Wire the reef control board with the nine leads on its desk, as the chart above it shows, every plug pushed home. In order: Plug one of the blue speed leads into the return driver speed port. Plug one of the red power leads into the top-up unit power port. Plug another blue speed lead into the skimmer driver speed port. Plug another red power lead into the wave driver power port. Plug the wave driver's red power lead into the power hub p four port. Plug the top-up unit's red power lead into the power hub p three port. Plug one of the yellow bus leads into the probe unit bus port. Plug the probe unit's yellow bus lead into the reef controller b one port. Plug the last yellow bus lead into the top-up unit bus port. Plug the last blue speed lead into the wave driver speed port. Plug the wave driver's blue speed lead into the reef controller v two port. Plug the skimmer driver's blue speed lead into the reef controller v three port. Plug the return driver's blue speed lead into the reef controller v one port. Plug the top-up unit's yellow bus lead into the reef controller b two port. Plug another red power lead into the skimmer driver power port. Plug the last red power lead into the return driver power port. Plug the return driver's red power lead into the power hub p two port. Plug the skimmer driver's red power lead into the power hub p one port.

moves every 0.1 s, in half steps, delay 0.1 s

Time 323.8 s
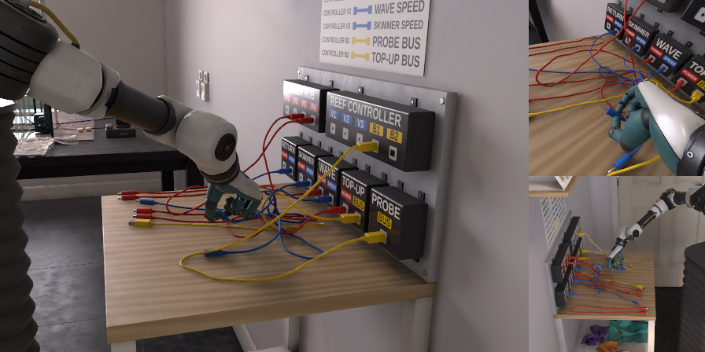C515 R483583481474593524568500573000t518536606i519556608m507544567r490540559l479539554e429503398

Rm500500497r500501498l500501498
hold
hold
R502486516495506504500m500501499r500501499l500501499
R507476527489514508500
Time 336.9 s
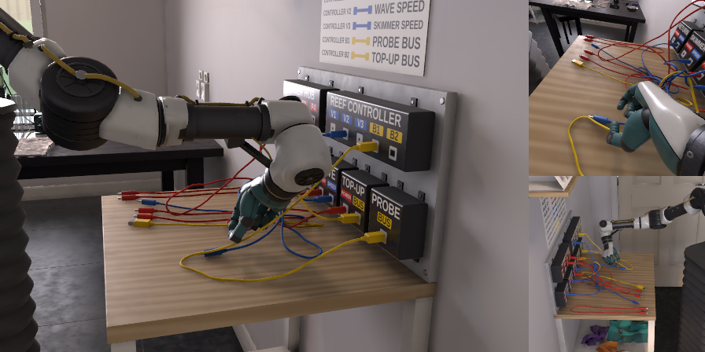C515 R486585465452588497493500600012t517528607i517566608m506544574r490540565l478539560e439523428

R467520509
R477522499
R487520492
R495514489
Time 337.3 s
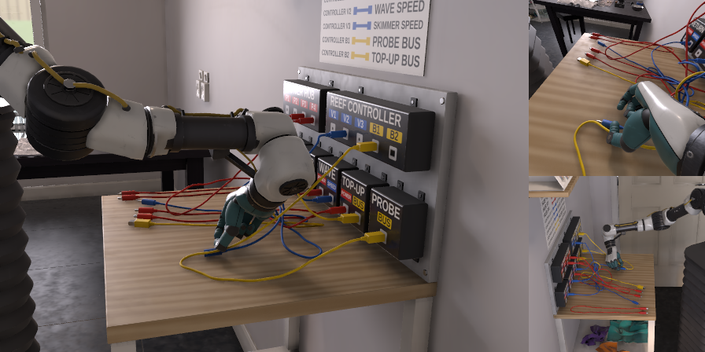C515 R481590466452588496491500600012t517528607i517566608m506544574r490540565l478539560e435526425

R499510491
R498512494
R497514500
R497512500
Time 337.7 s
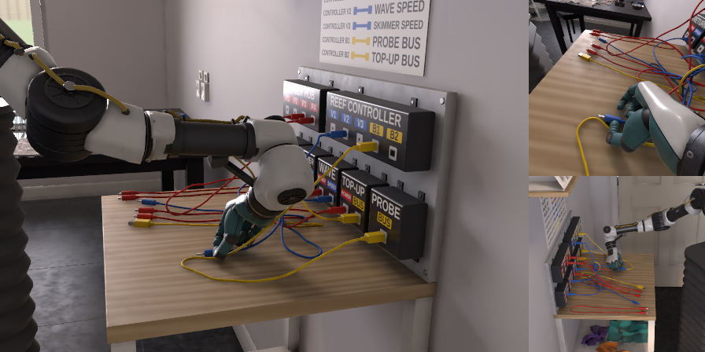C515 R481593465452588496491500600012t517528606i517566608m506544574r490540565l478539560e435527426

hold
hold
hold
Rt500505500i500495500
hold
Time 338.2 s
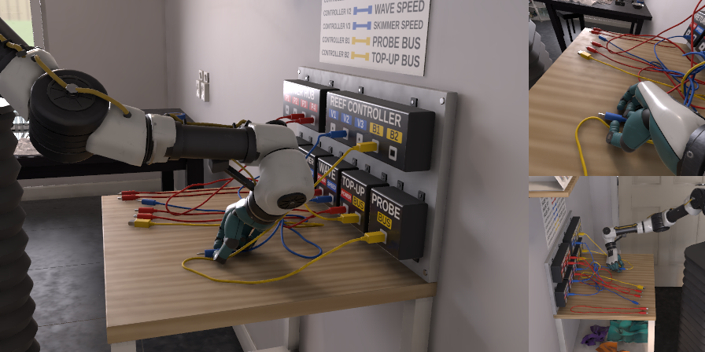C515 R481594465452588496491500600012t517528606i517566608m506544574r490540565l478539560e435527428

Ri501495500
Ri501495500
Rt500502500i501495500
Rt500502500i500495500
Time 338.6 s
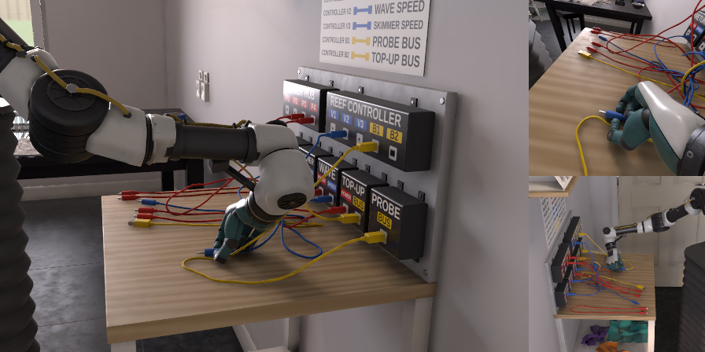C515 R481594464452588496491500600005t517532606i518561608m506544574r490540565l478539560e435527427

Rt500499500i500499499
Rt501507497i502492496m500500498r500500499l500500499
Rt502515492i503486491m500500497r500500497l501500497
Rt502520489i503482488m500500497
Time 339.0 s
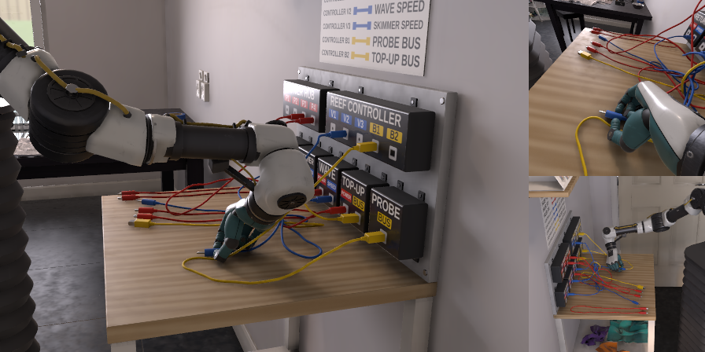C515 R481594464452588496491500600002t517533606i519556608m506544574r490540565l478539559e435527428

R496492501t502520489i503482488m500500497r500500497l501501497
R497482502m500500497r500500497l501501497
R498472504i504481487m500500497
R502462506t503520488m500500497r500500497l500500498
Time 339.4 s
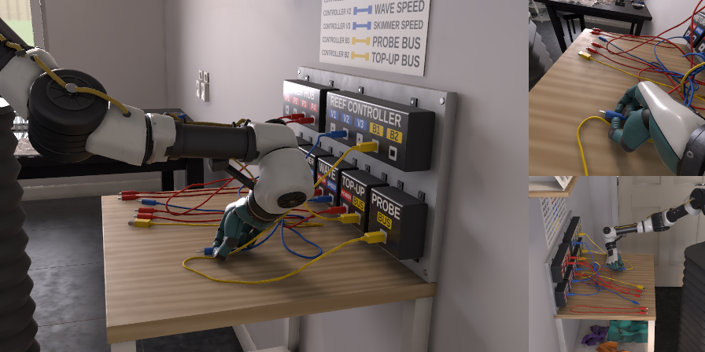C515 R481593465452588496491500600001t517534606i519556608m507544570r490540562l479540556e435527427

R504454509
R510444510m500500497r500501497l500500498
R510452510
R505470506m500500497l500501498
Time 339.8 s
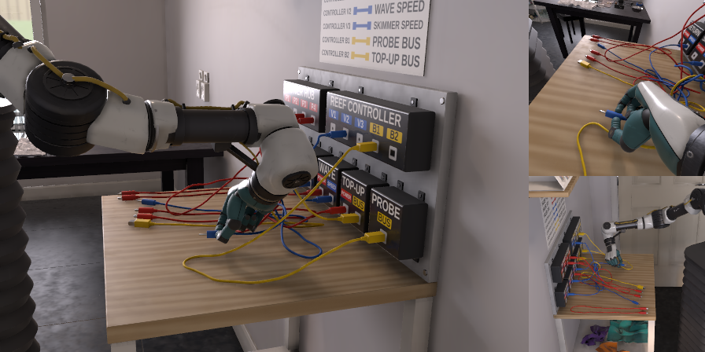C515 R482586466452588496491500600000t517534606i519556608m507544567r490540559l479540554e436524423

R498490504501500502500
Rm500501498r499501499l500501499
hold
hold
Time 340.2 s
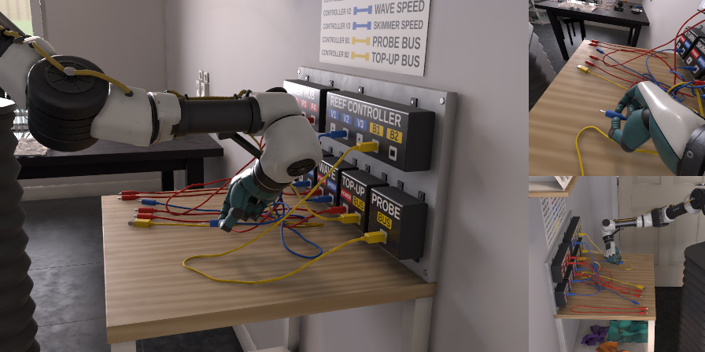C515 R483582467452587496491500600000t517534606i519556608m507544563r490542557l478541551e437523423

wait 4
R494488509492504503500
R493480518484510509500
R488472528476516515500
R485466533469520518500
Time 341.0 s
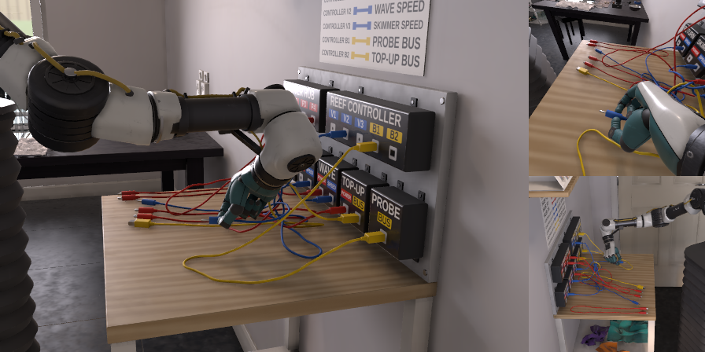C515 R483581468450587494493503600001t517534606i519556608m507545562r490542556l478541551e437523424

R481462539461526518500
R481460541455532520500
R480460544450538519500
R480462544447544519500
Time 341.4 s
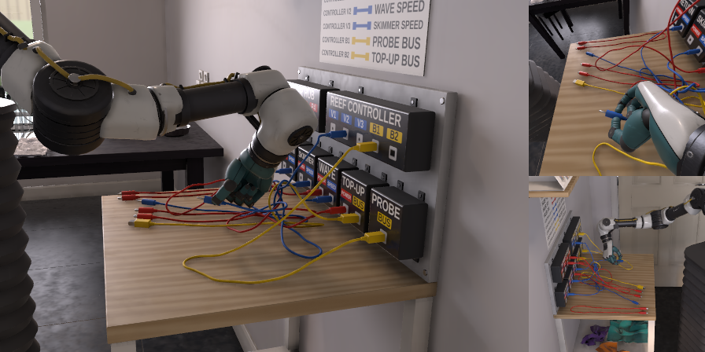C515 R479573475436575483509529595001t517534606i519556608m507545562r490542556l478541551e437525427

R485466541449550518500
R493470535455556516500
R508472524466564515500
R518474511478568514500
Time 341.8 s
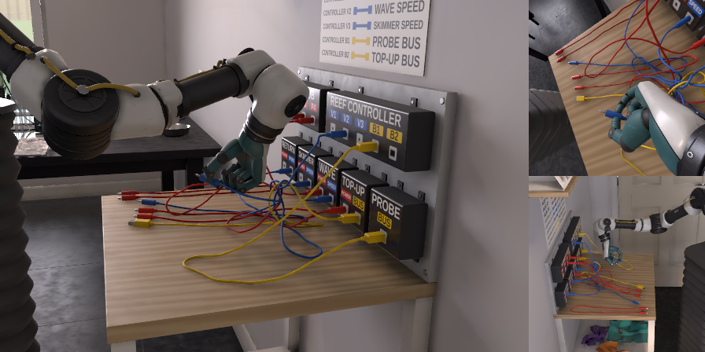C515 R476567482423561482529559575001t517535606i519556608m507545562r490542556l478541551e437528433

R535472497488572511500
R546466489496574508500
R554456483498576504500
R551452482494574502500
